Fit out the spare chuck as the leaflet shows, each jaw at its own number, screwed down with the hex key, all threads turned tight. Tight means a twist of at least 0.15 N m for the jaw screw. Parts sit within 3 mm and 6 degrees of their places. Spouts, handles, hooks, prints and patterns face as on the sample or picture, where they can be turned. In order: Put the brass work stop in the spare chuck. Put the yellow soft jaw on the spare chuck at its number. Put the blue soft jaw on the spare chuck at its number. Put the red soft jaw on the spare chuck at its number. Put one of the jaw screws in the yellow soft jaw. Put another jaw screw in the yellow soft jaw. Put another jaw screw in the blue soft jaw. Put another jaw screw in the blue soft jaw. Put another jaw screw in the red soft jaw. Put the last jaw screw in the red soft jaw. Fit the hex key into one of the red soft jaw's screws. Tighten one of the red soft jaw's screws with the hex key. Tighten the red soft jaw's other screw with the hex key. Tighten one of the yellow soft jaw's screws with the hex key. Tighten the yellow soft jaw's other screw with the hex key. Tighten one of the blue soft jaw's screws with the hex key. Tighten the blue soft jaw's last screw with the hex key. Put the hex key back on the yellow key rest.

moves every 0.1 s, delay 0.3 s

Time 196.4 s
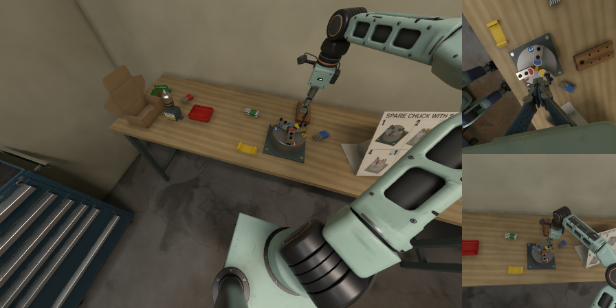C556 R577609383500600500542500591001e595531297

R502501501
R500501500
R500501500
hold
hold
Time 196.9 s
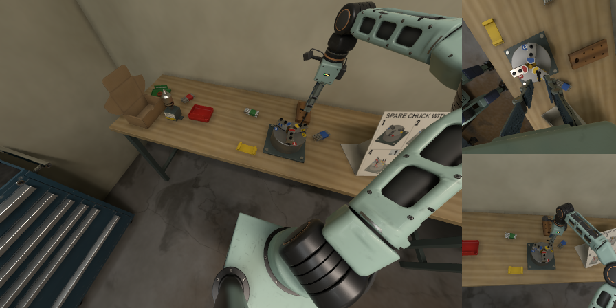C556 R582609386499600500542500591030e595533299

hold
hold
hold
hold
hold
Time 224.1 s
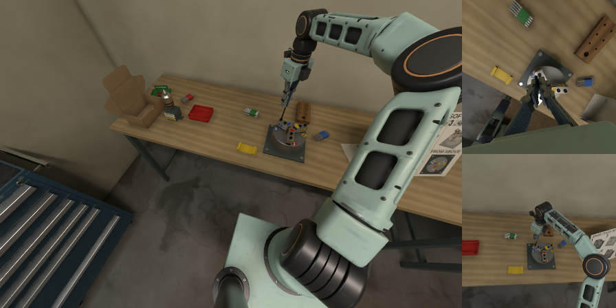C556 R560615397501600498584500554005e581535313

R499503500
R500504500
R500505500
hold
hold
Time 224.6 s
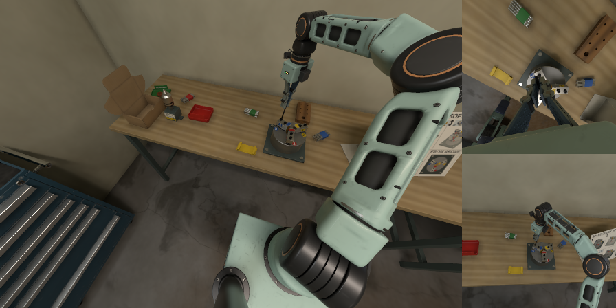C556 R561616397501600498584500554005e581535313

R500502500
R500500500
R500499500
hold
hold
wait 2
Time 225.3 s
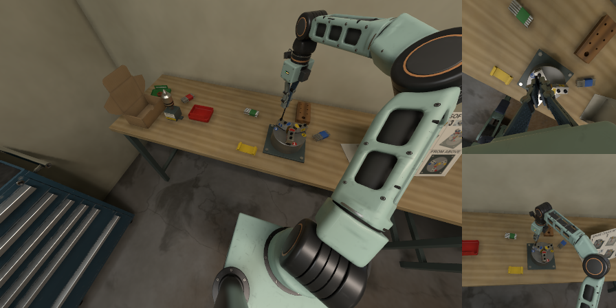C556 R561616397501600498584500554005e581535313

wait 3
R499500500
R499501500
hold
R500502500e503503500
R500502500
R500503500
hold
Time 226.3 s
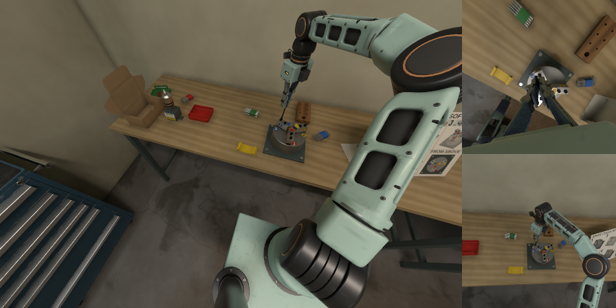C556 R560616397501600498584500554005e581535313

R500501500
hold
hold
R500500500500500500516
hold
hold
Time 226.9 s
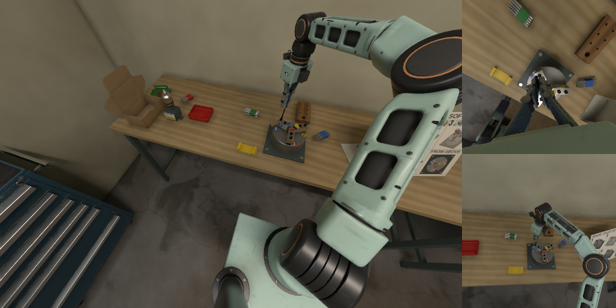C556 R560617397501600498584500554005e582536313

hold
R502500497
R506499491501500501500
R510498484502500501500
R512497479
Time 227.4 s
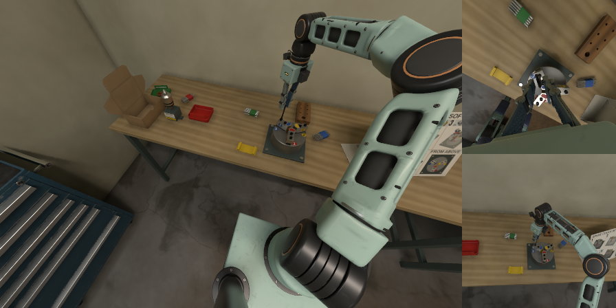C556 R560617397501600498584500554022e582536313

R511497479
R510498483
R502498489499499500478
R489499494499497500500
R477500501500496500500
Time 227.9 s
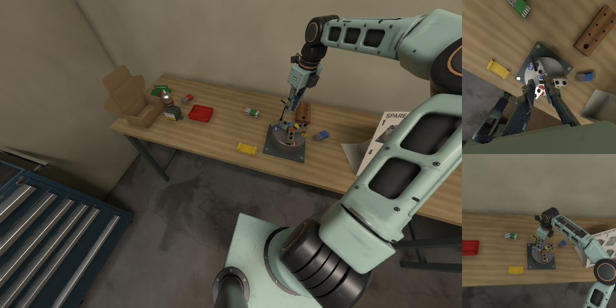C556 R565616389500600501584500554022e587530304

R471500508500495500500e492505513
R475500518500495500500
R485501529499495500500
R498501532500495500500
R512501529500495500500
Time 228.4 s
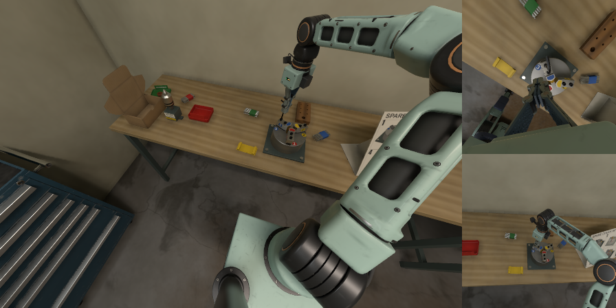C556 R557615388500600500580500559000e585529304

R523500519501496500500
R529500507501496500500
R528500492500495500500
R523500479500495500500e520492480
R511500472500495500500
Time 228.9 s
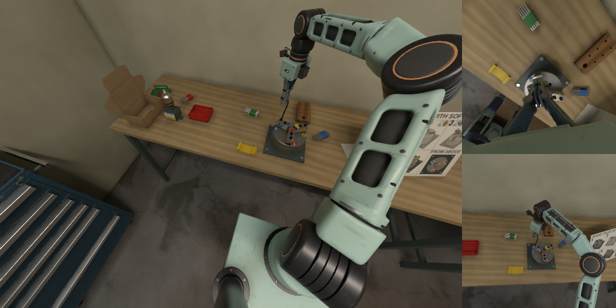C556 R561616401500600500575500566000e581538316

R495500470500495500500
R481500477500495500500
R472500488500495500500
R471500503499496500500
R475500517499496500500
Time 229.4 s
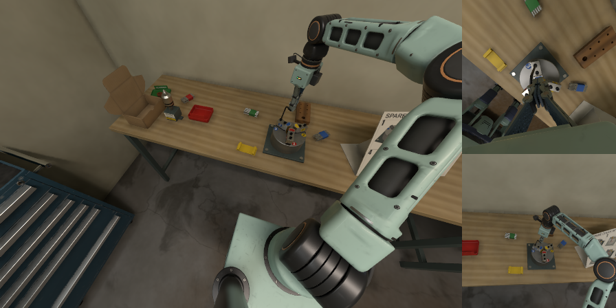C556 R566616390500600500569500573000e589534306

R486501526500495500500
R500501529500495500500e493521524
R514501525500495500500
R525501516500495500500
R530500502501495500500
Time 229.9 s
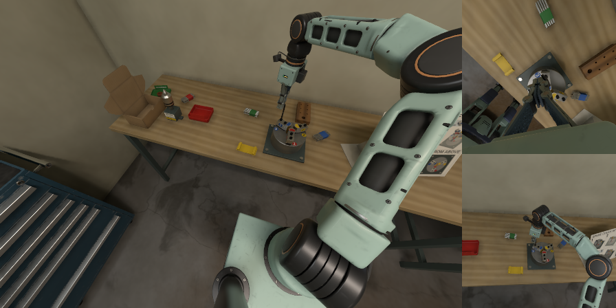C556 R555616395500600500562500579000e583534311

R528500487501496500500
R519500477500496500500
R505500471500495500500
R490500473500495499500e508485479
R478500479500495500500
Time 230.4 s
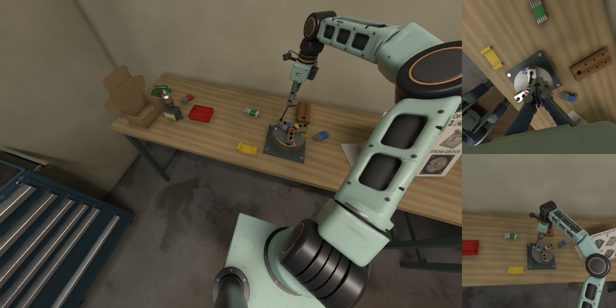C556 R568616398500600500555500584000e586539313

R471500493499495500500
R470500508499495500500
R478500520499496500500
R490501528500495501500
R506501528500495500500
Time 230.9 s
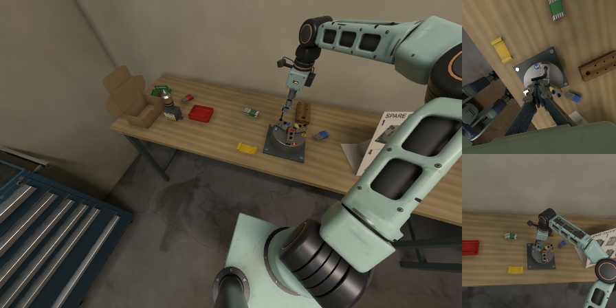C556 R559616388500600500547500588000e589533305

R519501523500495500500
R526500512500495500500
R530500497501496500500e516504492
R524500484501496500500
R516500473500495500500
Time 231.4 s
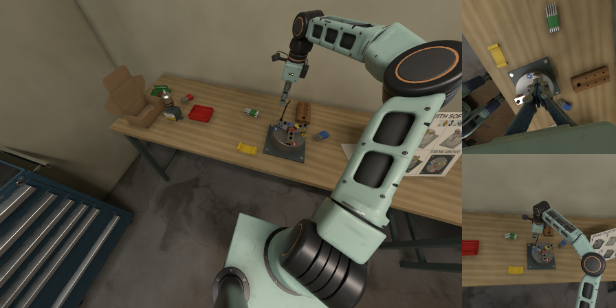C556 R560617401500600499538501592000e583540316

R500499471500495500500
R486500473500495500500
R475500484500495500500
R470500498499495500500
R472501512499496500500
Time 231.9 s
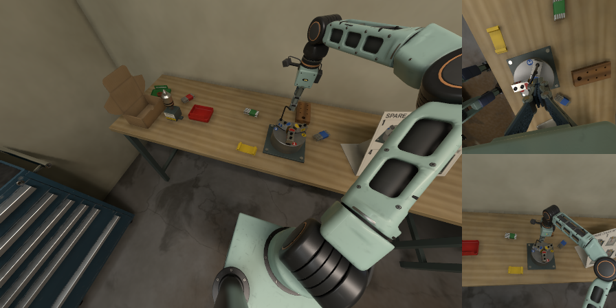C556 R567616391500600500530500595000e591537307

R481501524500496500500
R495500528500495500500e490519524
R510500528500495500500
R522501520500495500500
R529501507500495500500
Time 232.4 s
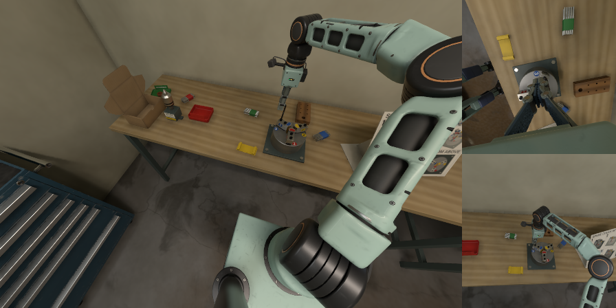C556 R555617394500600500522500598000e586536311

R529500492501495500500
R524500480501496500500
R510500472500496500500
R495500470500495500500e513486477
R483500477500495500500e506489485
